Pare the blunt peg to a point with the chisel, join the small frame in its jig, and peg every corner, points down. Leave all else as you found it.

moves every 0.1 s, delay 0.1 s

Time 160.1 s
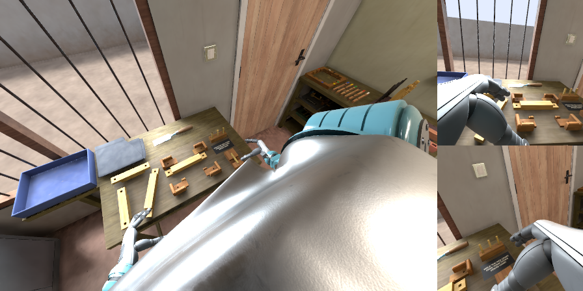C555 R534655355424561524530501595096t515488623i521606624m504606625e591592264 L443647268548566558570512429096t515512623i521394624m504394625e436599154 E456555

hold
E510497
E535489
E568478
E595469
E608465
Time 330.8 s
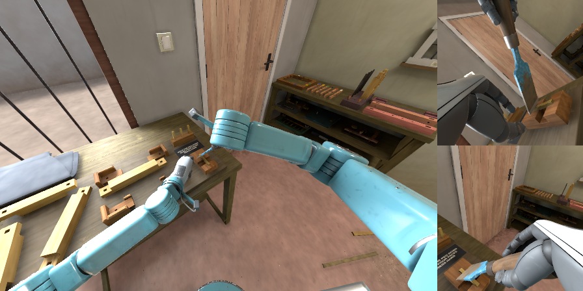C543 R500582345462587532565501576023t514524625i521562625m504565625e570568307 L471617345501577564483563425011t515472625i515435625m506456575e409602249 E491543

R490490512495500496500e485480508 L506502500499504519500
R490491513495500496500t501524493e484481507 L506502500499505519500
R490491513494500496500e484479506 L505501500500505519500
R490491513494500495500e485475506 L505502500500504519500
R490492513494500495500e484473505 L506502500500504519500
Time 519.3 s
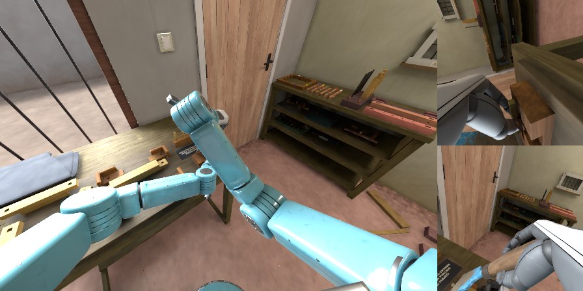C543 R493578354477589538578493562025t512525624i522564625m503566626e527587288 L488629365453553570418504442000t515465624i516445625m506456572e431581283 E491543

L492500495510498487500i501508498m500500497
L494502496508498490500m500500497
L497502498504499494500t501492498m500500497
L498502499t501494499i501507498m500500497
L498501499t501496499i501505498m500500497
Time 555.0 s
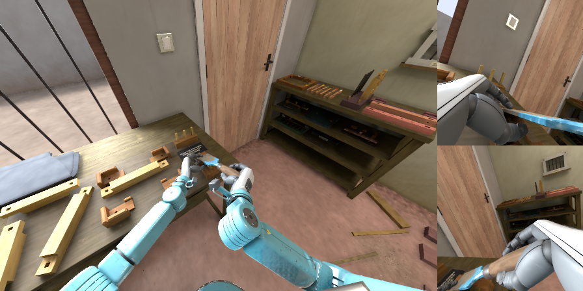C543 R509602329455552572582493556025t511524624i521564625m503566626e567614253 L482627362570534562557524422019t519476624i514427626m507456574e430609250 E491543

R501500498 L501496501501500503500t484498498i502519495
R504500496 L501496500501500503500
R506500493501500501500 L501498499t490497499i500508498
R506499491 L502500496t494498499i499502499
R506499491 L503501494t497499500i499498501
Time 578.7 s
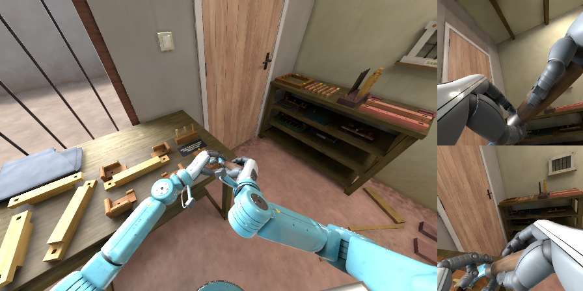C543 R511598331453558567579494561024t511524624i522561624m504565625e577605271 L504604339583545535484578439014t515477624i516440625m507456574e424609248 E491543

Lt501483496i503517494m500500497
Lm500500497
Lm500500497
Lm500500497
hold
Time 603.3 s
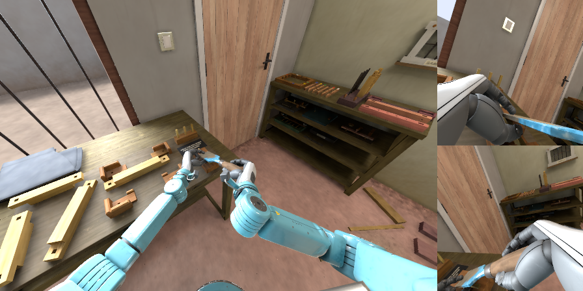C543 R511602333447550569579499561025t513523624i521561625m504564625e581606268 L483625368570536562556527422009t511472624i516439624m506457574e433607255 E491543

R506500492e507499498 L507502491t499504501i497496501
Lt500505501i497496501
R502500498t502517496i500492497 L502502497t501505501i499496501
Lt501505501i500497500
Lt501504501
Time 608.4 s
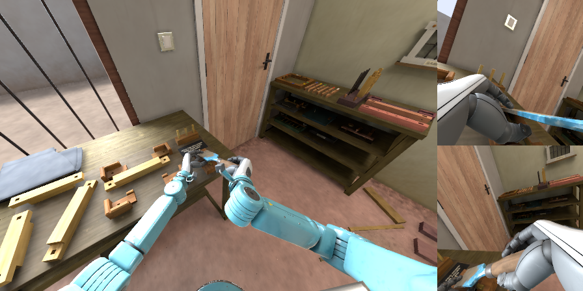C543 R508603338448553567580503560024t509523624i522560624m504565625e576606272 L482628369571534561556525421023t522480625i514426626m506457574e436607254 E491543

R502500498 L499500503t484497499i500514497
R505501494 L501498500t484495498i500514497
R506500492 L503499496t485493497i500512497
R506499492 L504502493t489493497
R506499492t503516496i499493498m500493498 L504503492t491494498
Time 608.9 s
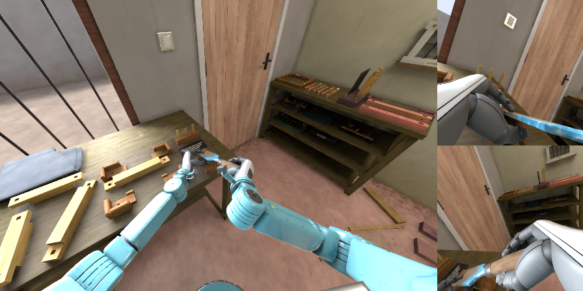C543 R509603336448553567580503560024t512523624i522561624m504564625e578606270 L483626369571535561556523421017t514478625i515435625m506457574e431606256 E491543

R506500492t502516496 L503504492i499506498
R506500491t501517496 L504504491t494497499i499506499
R504499494i499491497m500492497 L502507492t496498499i500505499
R500499499t501520495i499490497e500499504 L500512494499500501500t497500500i499505499
R497499504t501516496i499492498e497498506 L497516497t498503501i499504499
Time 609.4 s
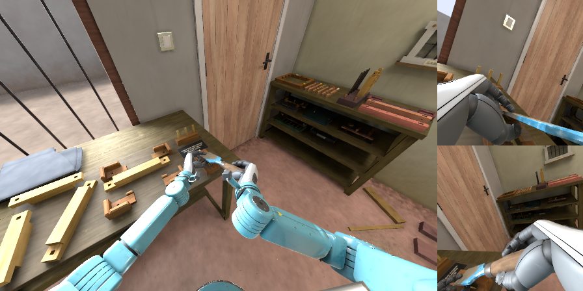C543 R512603332448552567580503560025t512523624i522561624m504565626e580606267 L485625366571535561556524421009t510470623i515435625m506457574e432607254 E491543

R496500507i499493498e496499505 L496521497t499504501i499504499e507503495
R495501508t502519495i499492497m501492497e494500505 L496522498t499505501
R494501510t503521495i499490497m501491497e494500505 L495521500t499506501
R492502511t504524493i500489496m501491496e493500505 L494520502t499508501
R491503513i500490496 L493520504t499508501i498505499
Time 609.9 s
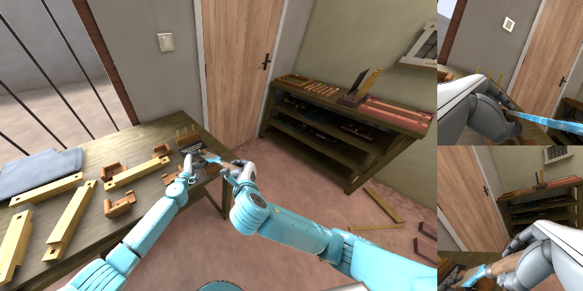C543 R510602334448552568580503560024t509523624i521560624m504564625e579606270 L484626367571534562556526421010t513469623i516432625m506457574e434608254 E491543

R490504514t508524494 L493520505t498508501
R490504515 L493519505t497508501i497505499
R491503514 L494518505
R494500509 L496514502i499511498
R495500508 L497514501t489503500i499511497
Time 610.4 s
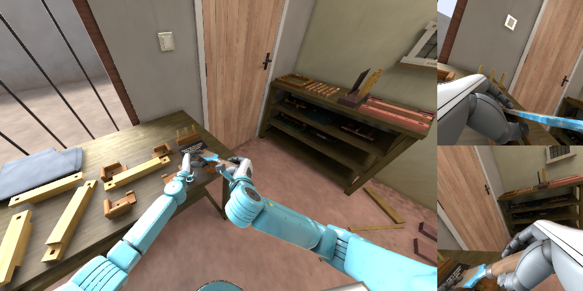C543 R508602337448553567580503560024t509523624i521559624m504564625e576606272 L482628369571534561556525421019t521476625i515428626m506457574e435607255 E491543

Lt487503500i499512497
L498515500t487501499i500513497
Lt486499499i500513497
Lt485498499i500514497
Lt485497499i501514497
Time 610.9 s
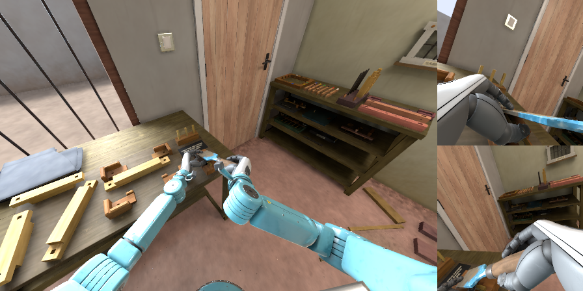C543 R507602338448553567580502560024t509523624i521559624m504564625e575606273 L481628370571534561556524421021t521479625i514429626m506457574e435607256 E491543

Lt484496499i501515497e506503495
Lt483496499e513504493
Lt482495498i501516497e516505492
Lt482494498e515504492
Lt482493497i502517496e513504493
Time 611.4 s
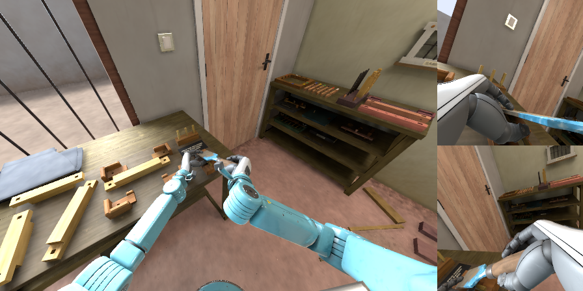C543 R507602338448553567580502560024t509523624i521559624m504564625e575606273 L481628370571534561556524421020t521478625i514429626m506457574e438607255 E491543

Lt482493497
Lt481492497i502518496e510502495
Li502519495
R497502503503500500500 L498513499501500505500t481494497
R496503499505499498500 L499511497505501508500i502518495
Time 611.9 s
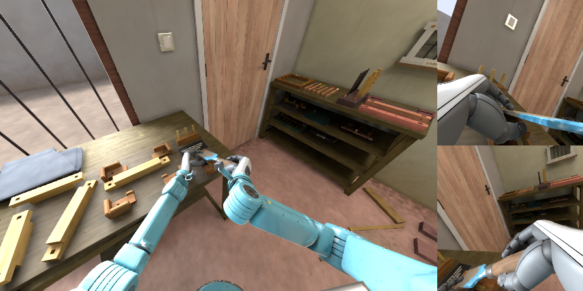C543 R507602338448553567580502560024t509523624i521559624m504564625e575606273 L481627370571534561557524421013t518472624i514431626m506457574e441608254 E491543

R497503497505499498500 L499509496508501509500t483502498e519502493
R499502497504500500500 L499507496510501509500t484506499e518501494
R502501495503500501500 L498507497508500507500t485509500
R505499494t505524494m500491497 Lt486511500i500506498
R506498492t504519495i499493498m500492498 Lt487512501i500503499
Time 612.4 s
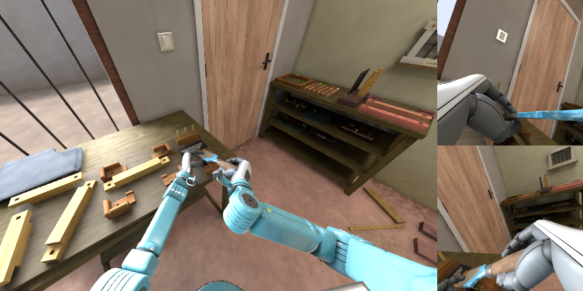C543 R507603335449551569579497561024t511523624i522560624m504564625e577606270 L482626369568533565552541425001t513465622i516442623m506457574e448609251 E491543

R507497490t503518496e508499496 Lt488514501i499500500
R507498491t503521495i499491497m501491497 L497506500495500499500t489515501i499496501
R505499494t502523494i499489496 L498499501490501495500t489517501i499494502
R504501494m501491496 L502498496490501495500t490517501i499492502
R505501492t501516496i499493498m500493497 L506500488494501497500t492516501i499492502
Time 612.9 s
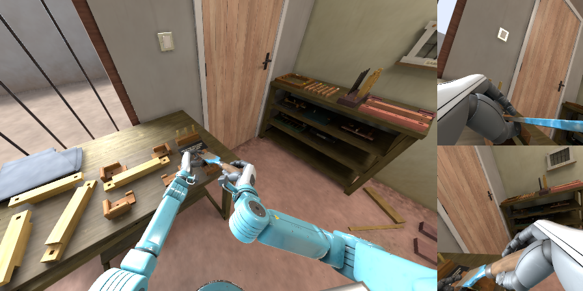C543 R510602332448550569579497561024t511523624i521561624m504564626e580606268 L481625369569534564553536423006t511470623i516441623m506457574e445609251 E491543

R507501490 L510503484497500499500t495513501i499494501e495505488
R507500490 L511503484t497512501i500496501
R505499494499500499500t501516496 L503503485499500500500t498511501
R502497498498500499500 L493502486t499509501i500499500
R499495501498500499500 L486501486t500507500
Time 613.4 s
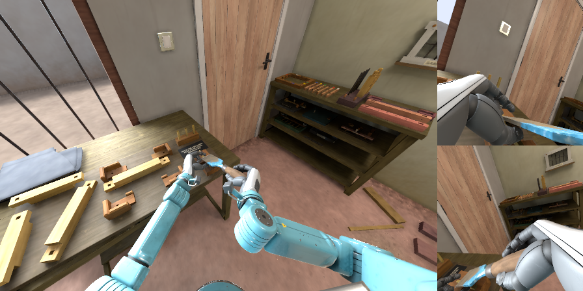C543 R513602327449550569579497561025t511523624i521561625m503564626e583606265 L485624362570536562554530421019t510478625i515433626m506457574e441611246 E491543

R498495502498500498500 L484499487501501501500t499503500
R498495502498500498500t500516496 L484497488t505493500
R498495502498500498500 L484497489t505490499
R499497501498500499500 L488498492
hold
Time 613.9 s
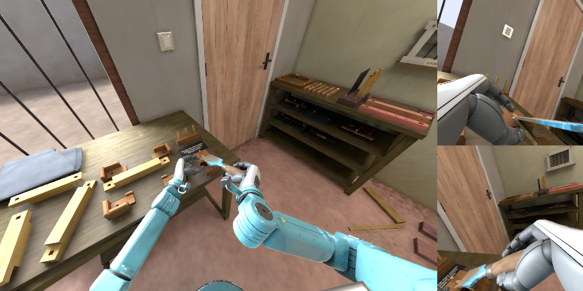C543 R512600328450554568579497561024t510523624i521561625m503564626e580606267 L477624356570536562553531421019t513479625i515433625m506457574e431612240 E491543

Lt501498500
R500500500
L500500500
hold
Rt500516496m501492497 Lt501501500i500498500
L501499498501501501500t501507500i500493500
L502497496502502502500
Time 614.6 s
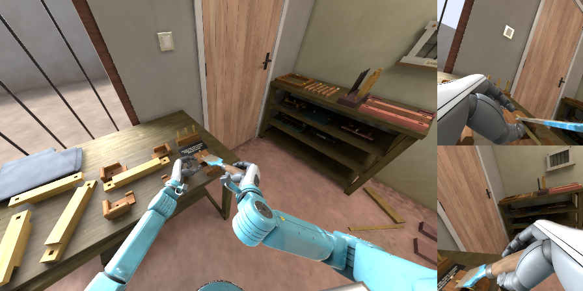C543 R512600328450554567579497561024t509523624i521561625m504564626e580606268 L476623355570536562553531421015t515474624i515432625m506457574e430612239 E491543

L504494493504505504500t500505500
L506490489507507506500
L508487486509510508500
L511485483510512509500
L511483483510513510500
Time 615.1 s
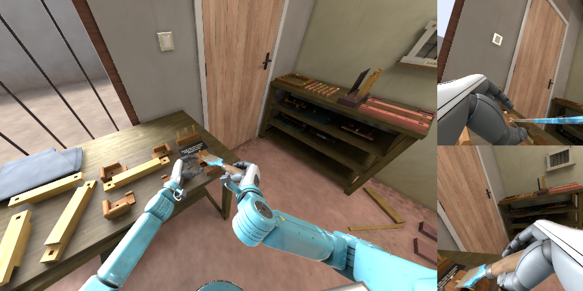C543 R512600328450554567579497561024t509523624i521560625m504564626e580606268 L478619350573536558542542420024t515481624i515426625m506457574e425612237 E491543

L511483482510513510500
Rt499516496 L511483482511513510500
L511483481511513510500
L511483481511513510500
L511483482511513510500
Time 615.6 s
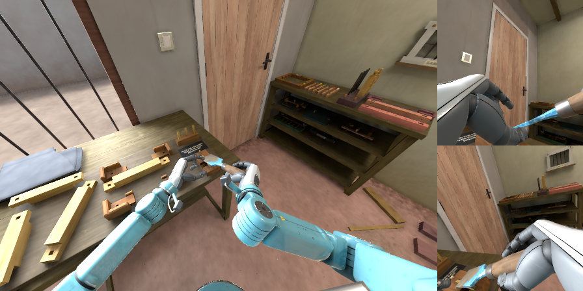C543 R512600328450554567579497561024t508523624i521560625m504564626e580606268 L484611340578540548514563423024t515481624i515426625m506457574e412608239 E491543

L512483483510513509500
L513484485509512509500
L515488490508510508500
L516493496506508506500
L517498502504505503500
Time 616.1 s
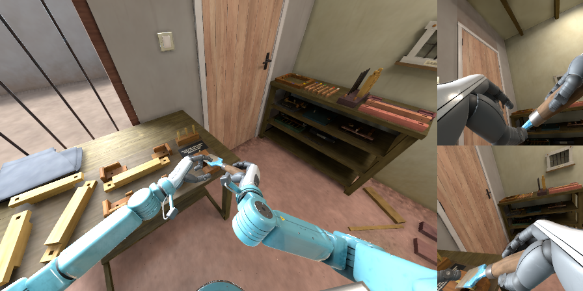C543 R512600328450554567579497561024t508523624i521560624m504564626e580606268 L491603332580546539487576436024t515481624i515426625m506457574e402601245 E491543

L517500506502503501500
L514502506
L509502505
L505501503
hold
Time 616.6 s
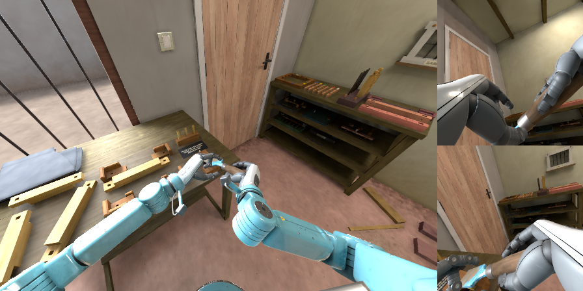C543 R512600328450554567579497561024t508523624i521560624m504564626e580606268 L499603334580547536482577439024t515481624i515426625m506457574e406600251 E491543

hold
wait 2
L502502501
L506504502501499499500
L510506503502498498500
L512507504502498498500
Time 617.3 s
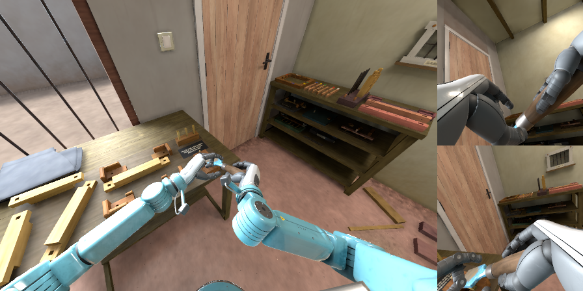C543 R512600328450554567579497561024t508523624i521560624m504564626e580606268 L500604335580547537482578440024t515481624i515426625m506457574e409602251 E491543

L511506503502498498500
L508504502
Rt502516497i500494498 L504502501501499499500
hold
hold
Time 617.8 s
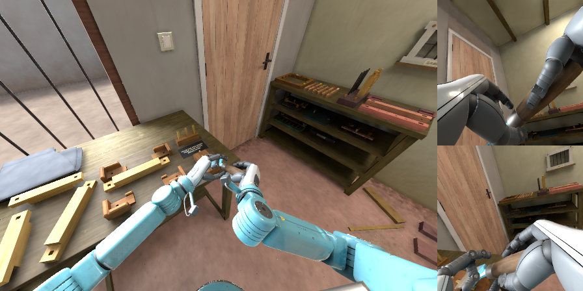C543 R512600328450554567579497561024t508523624i521560624m504564626e580606268 L505606336581543540486580442024t515481624i515426625m506457574e418606248 E491543

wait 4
L500499501
hold
hold
hold
Lt500494500i500505500
hold
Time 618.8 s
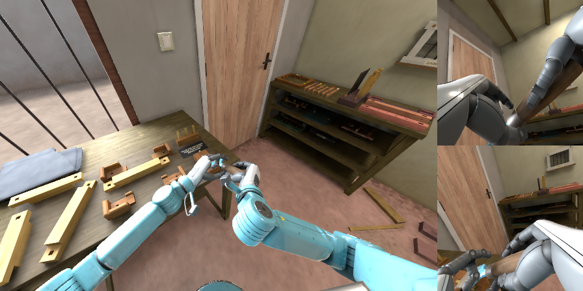C543 R512600328450554567579497561024t508522624i521560624m504564626e580606268 L505606337581543540487580442024t515481624i515426625m506457574e418607248 E491543

Li500505500
Lt500501500i500505500
Lt500501500i500505500
Li500505500
Li500505500
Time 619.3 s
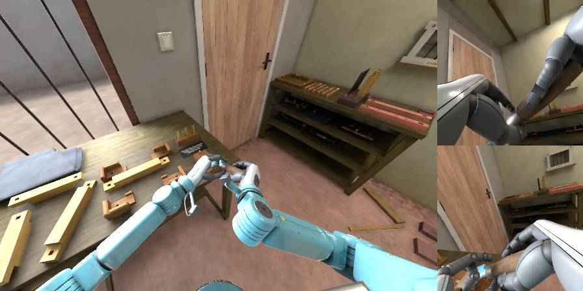C543 R512600328450555567579497561024t508522624i521560624m504564626e580606268 L505606337581543540487580442018t515478625i516434625m506457574e418607248 E491543

Li500505500
Li500505500
Li500505500
Lt500496499i500503499
Lt500489498i501508497m500500498
Lt501483496i502514494m500500497
Lt501481496i503516494m500500497
